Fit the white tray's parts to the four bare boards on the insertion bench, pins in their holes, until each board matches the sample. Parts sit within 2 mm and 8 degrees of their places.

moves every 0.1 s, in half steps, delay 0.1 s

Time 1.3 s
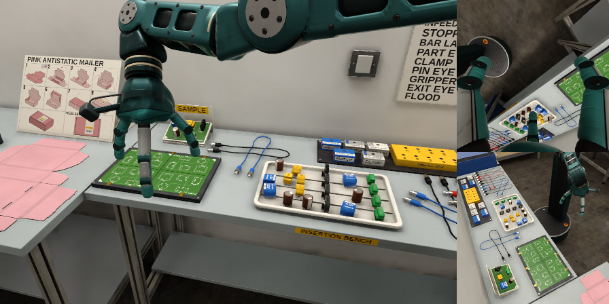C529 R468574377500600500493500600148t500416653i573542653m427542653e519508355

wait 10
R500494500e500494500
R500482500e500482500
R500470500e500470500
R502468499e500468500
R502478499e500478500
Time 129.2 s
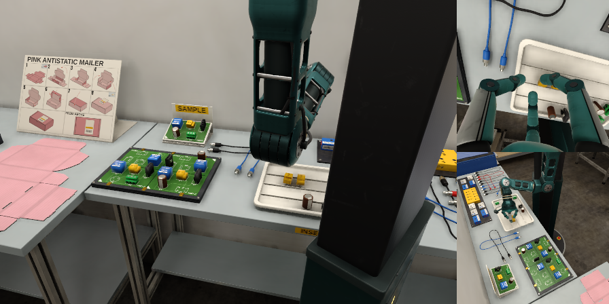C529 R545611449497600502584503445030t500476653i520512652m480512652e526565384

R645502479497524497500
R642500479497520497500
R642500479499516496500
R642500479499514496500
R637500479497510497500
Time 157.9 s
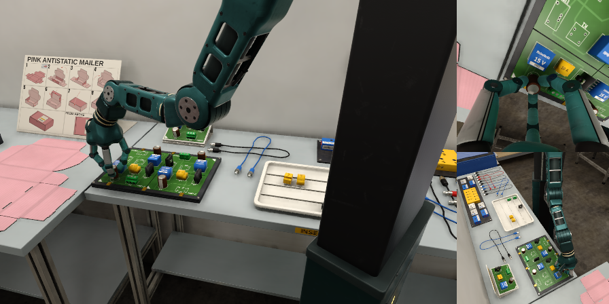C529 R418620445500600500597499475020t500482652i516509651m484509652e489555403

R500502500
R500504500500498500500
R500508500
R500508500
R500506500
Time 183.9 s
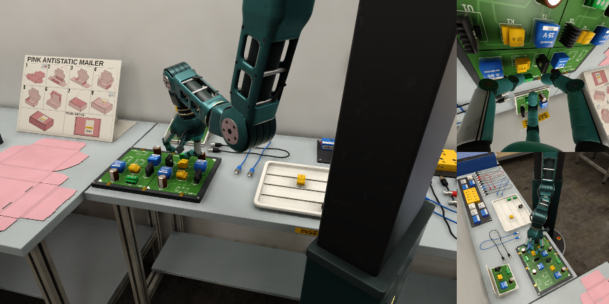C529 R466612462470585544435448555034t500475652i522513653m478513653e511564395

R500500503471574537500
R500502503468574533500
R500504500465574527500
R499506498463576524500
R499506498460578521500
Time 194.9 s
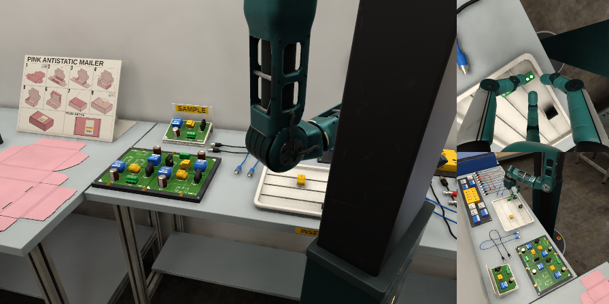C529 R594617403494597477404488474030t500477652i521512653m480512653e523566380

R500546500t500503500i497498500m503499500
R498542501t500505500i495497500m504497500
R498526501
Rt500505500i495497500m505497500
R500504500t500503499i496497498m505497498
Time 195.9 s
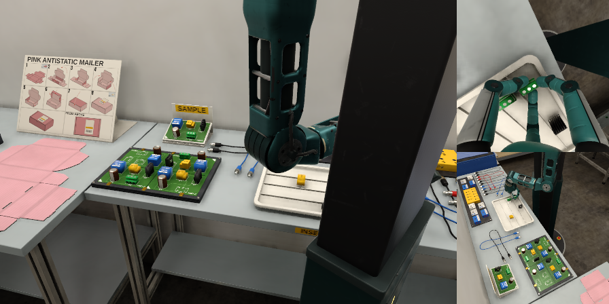C529 R594626403494597477404488475017t500483652i513508651m485509652e523566380

hold
Rm509494495
Rt500508496i494496497m509494495
R500498500m509494495
R500490500
R500476500
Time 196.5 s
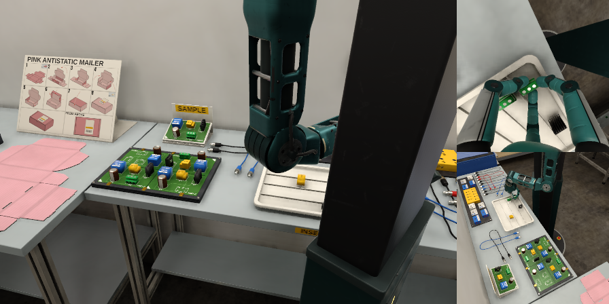C529 R594626403494597477404488475016t500483652i513508651m485509652e523566380

R494452502m509493495
R485432504498500501500m509493495
R461432512498498504500m509493495
R435444519498492507500m509493495
R405468528498484510500i495496497m509493495
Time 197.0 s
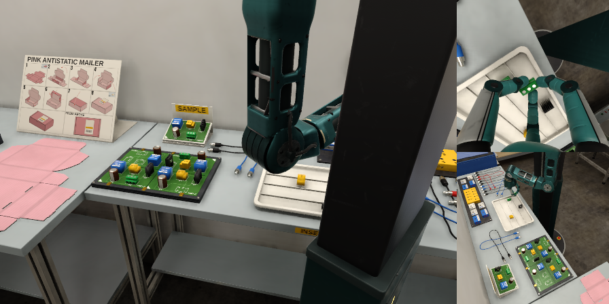C529 R586611405493597476405486472016t500483652i513508651m485509652e520566378

R384486533495476510500m509493495
R374498536495468510500m509493495
R369500537495460510500i495496498m509492495
R368500539496450508500i495496498m508492495
R368500539495440507500i495496498m508492495
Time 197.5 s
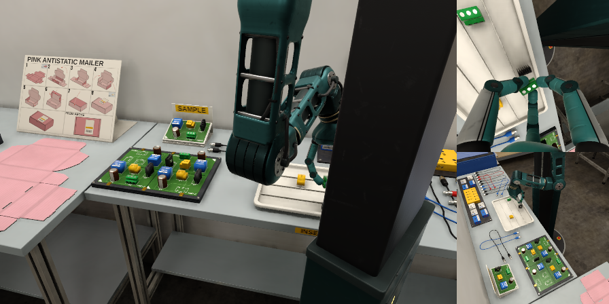C529 R555609414495595469419479446017t500483652i513508651m485509652e515564364

R369500537497432505500i495496497m508492495
R371502533498428504500i495496497m508492495
R370502529500426503500i495496497m508492495
R367502526503426503500i495496498m508492495
R366502524505428503500i495496498m508492495
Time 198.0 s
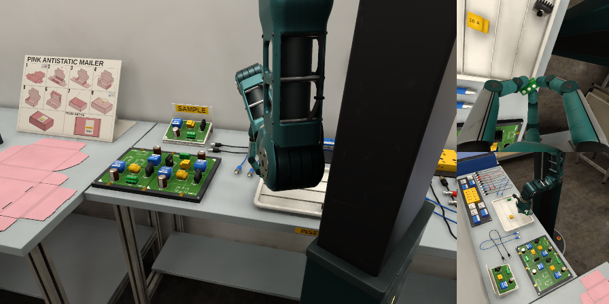C529 R523608422515594471467477408016t500483652i513508651m485509652e529563361

R362502523507432505500i496496498m508492495
R361504521511440507500i495496497m508491495
R363504521511450509500i495496497m508491495
R369504522511460509500t500509496i496496498m508491495
R373504521509470511500i496496498m508491495
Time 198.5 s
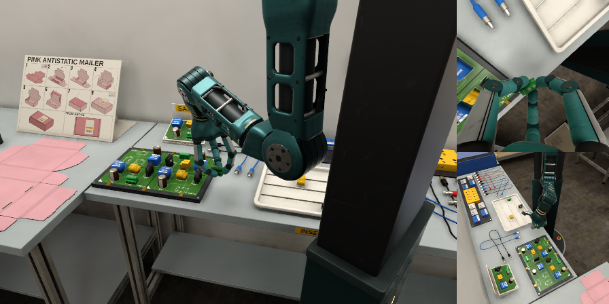C529 R489609428522597489516485402016t500483652i513508651m485509652e528565375

R392512518508478509500i496496498m508491495
R419528513506486508500i496496498m508491495
R450546509504492507500i496496498m508491495
R475556505i496496498m508491495
R491554502i496496498m508491495
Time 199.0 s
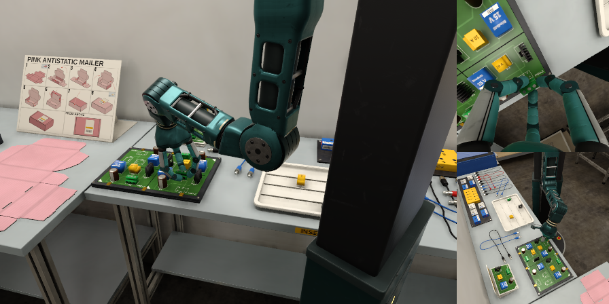C529 R471616431519598495528490404017t500483652i513508651m485509652e521566381

R500538500501500502500i496496498m508491495
R500520500i496496498m508491495
Ri496496498m508491495
Ri496496498m508491495
Ri496496498m508491495
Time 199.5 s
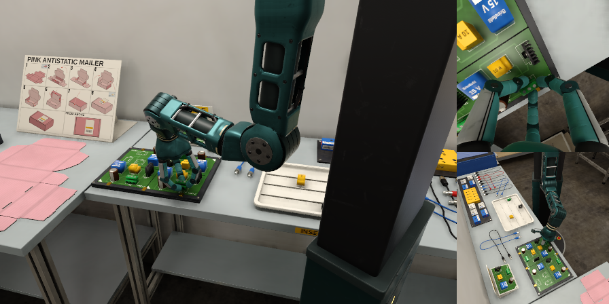C529 R470623431518598496528491404017t500483652i514508652m485509652e521566381

Ri496497498m508491495
Ri497497498m508491495
R500504500499502498500i497497498m508490495
R500506500500502497500i497497498m508490495
R500508500i497497498m508490494
R500508500i497497499m508490495
Ri497497499m508490495
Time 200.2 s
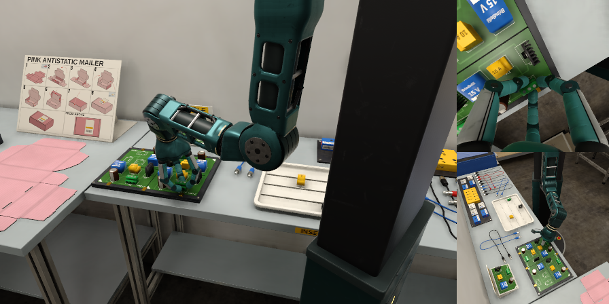C529 R470624431519598496527491404017t500483652i514508651m485508651e520566381

Ri497497499m507491496
Ri497496498m507491496
Ri497497498m507491495
Ri497497498m507491495
Ri497497499m507491496
Ri497497499m507491496
R502502499500498500500i497497499m507491496
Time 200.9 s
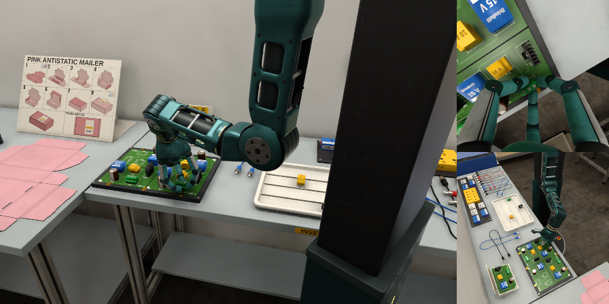C529 R470624431519598496527491404017t500483652i514508652m485509651e520566381

R503502500502496499500i497496498m507490496
Ri497497498m507490495
R503502500t499509495i497497498m508490495
R500502500i498497498m508490495
Rt499509496i498497498m508490495
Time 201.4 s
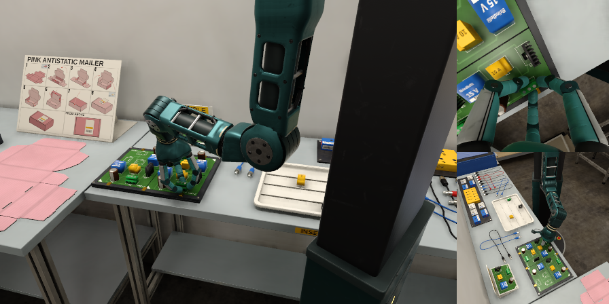C529 R471624431519598497529491405017t500483651i514508652m485509652e521566381

Rt499508496i498497498m507490495
Ri498497498m507490495
Rt499507497i499497499m506492496
Rt500506498i500498500m504494497
Ri500498500m504494497
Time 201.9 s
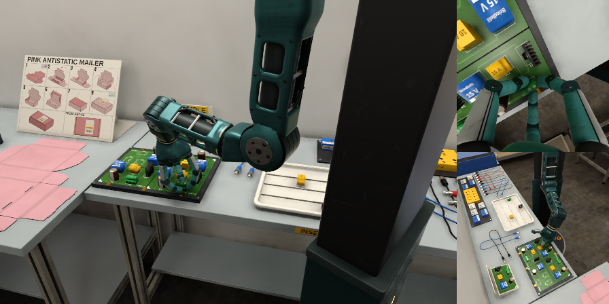C529 R471624431519598497529491405017t500483652i514508651m485509651e521566381

Rt500507497i499498500m505493497
R499502498t500504498i499499499m503496498
Rt500500499i500500499m501500500
R500504500t500499500i501500500m499500500
Rt500498500i502501500m498501500
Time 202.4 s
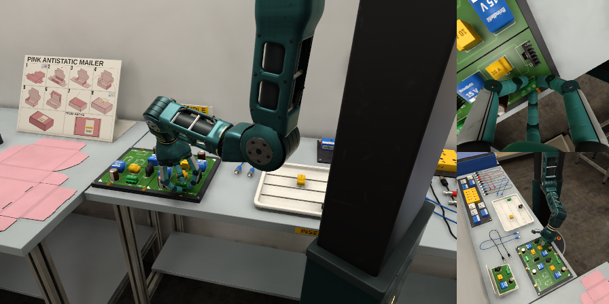C529 R471624431519598497529491405018t500481652i514508651m485509651e520566381

R500502500t500498500i502501500m497502500
Rt500497500i503502500m497502501
R500498500t500497500m496502501
R500486500
R500470500m496502501
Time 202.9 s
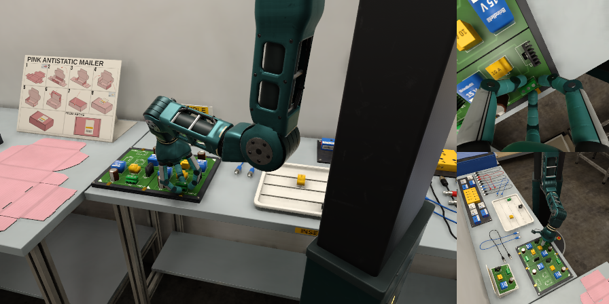C529 R471624431519598497529491405024t500478651i517510651m483510651e521566381

R500448500500504500500i502501501
R500444503500512500500t500498501i503502501m498501501
R500460506503526503500t500497501m498501501
R501482510504544507500
R500494513508562512500i502501500
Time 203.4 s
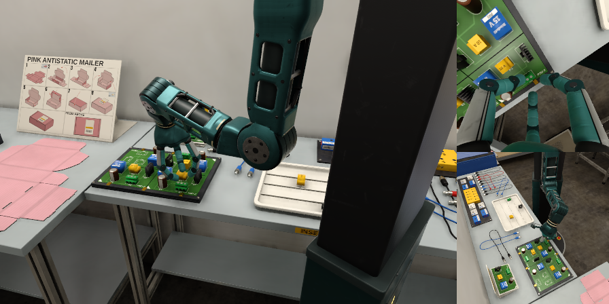C529 R471614432517598496516493402031t500476652i520512652m479512652e519566382

R500500516509576513500
R500500516510582518500
R500500516510584521500
R500500516509582523500
R500500516509582526500
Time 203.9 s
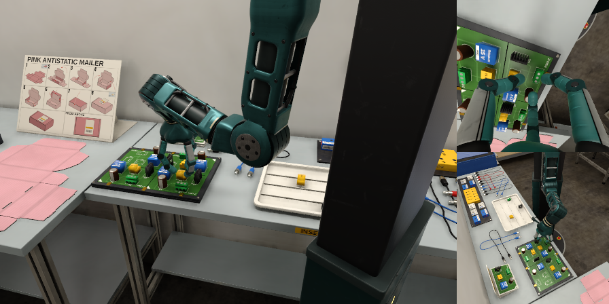C529 R470613435498600498451497413033t500475652i522513652m479512653e516565384

R502498514509582529500
R502498514507582530500
R500496513506580535500
R500496516503580537500
R502496514500578537500
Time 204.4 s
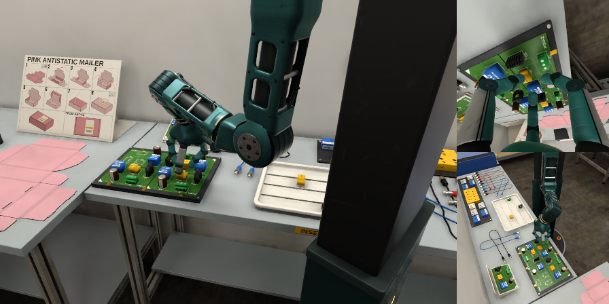C529 R470613439474595515408480466033t500475652i522513652m479512653e518565384

R500496516497578539500
R499496514494576539500
R499496514490576540500
R500496516485574539500
R500498516480572538500
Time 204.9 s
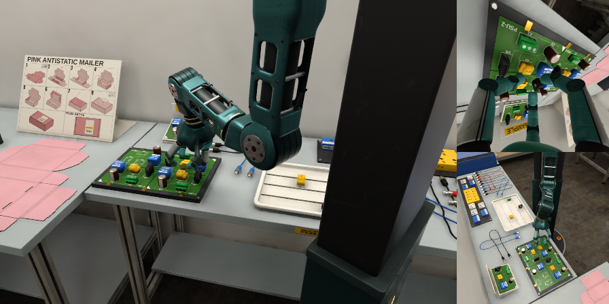C529 R469611444459585533420449531033t500475652i522513652m479512653e521566381

R500500516474572535500
R500500516472570532500
R499500517469570529500
R497502515464572525500
R497504515460572521500
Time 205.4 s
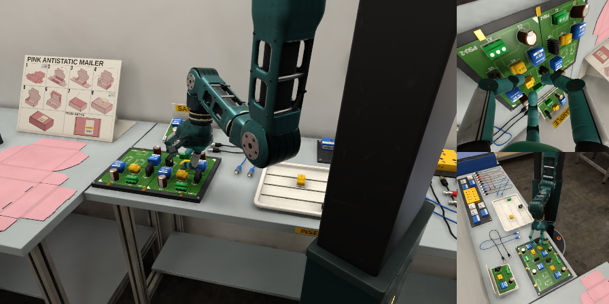C529 R469611448461583540479450584033t500475652i522513652m479512653e520565384

R499504517457572518500
R497504518458574515500
R497504518458576512500
R499502517458576509500
R499498517460576508500
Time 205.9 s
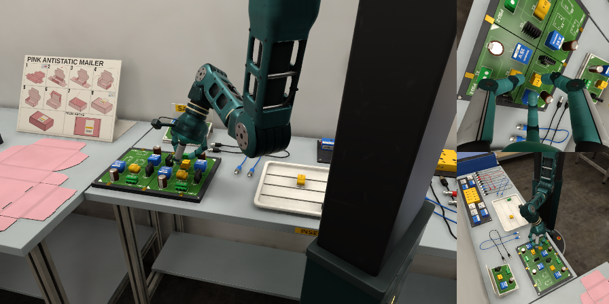C529 R468613452474592529543484589033t500475652i522513652m479512653e517565391

R499498517460578505500
R499500517463580503500
R499502517467580502500
R497502515470580502500
R499502514473582499500
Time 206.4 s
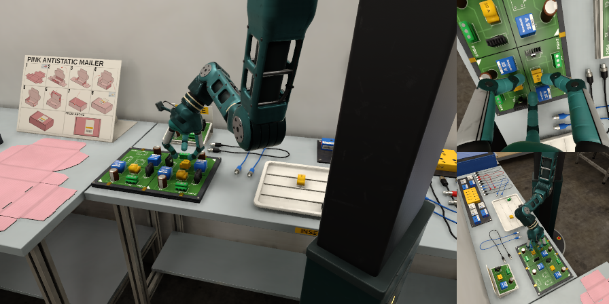C529 R468613456486598512591508540033t500475652i522513652m479512653e516564395

R499502514477580498500
R499502514482574500500
R499502511486562499500
R499504508490546498500
R500508506495528497500
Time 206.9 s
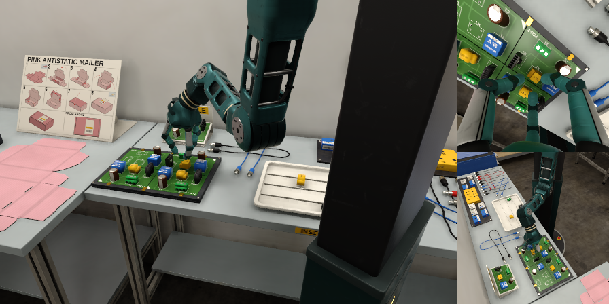C529 R468613460492600503598508480033t500475652i522513652m479512653e516564394

R500514503497514497500
R500514500
hold
hold
R500500500
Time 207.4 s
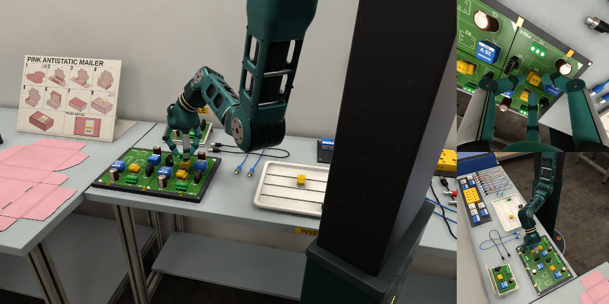C529 R468616460494600502596507474033t500475652i522513652m479512653e516564394

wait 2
R500506500500498500500
R500512500
R500524500498498501500
R500532500t500503500i498499500m503499500
R500530500500498500500t500505500i496498500m504497500
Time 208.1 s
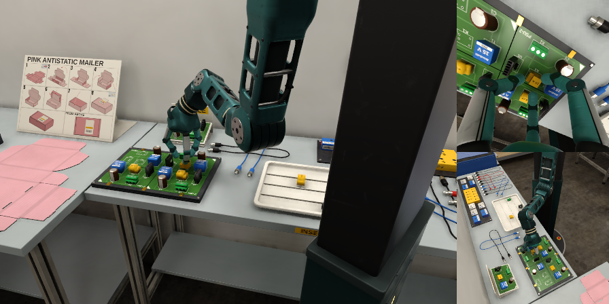C529 R468619460493600501597507476033t500475652i522513652m479512653e516564394

R500520500
Rt500504500i496498500m504498500
Rt500501499i498499499m502499499
R500500500t500505497i492496496m508495496
Rt500510495i487492493m514492492
